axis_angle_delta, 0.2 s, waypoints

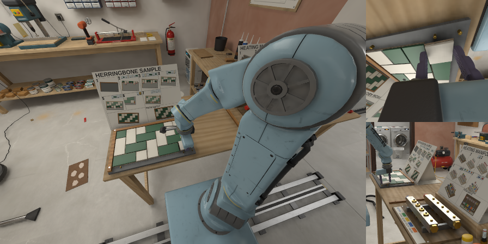R 348 73 41, 10 -2 -100, -100 0 -10, 48. Base. Head -15 47. Camera 17 165 534, 66 -17 -73, -25 -97 0

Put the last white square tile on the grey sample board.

position: 0.0 0.1 -0.4; rotation: 0.38 0.70 -0.60 0.1; gripper: 3.8
base: 0.0 0.0 0.0
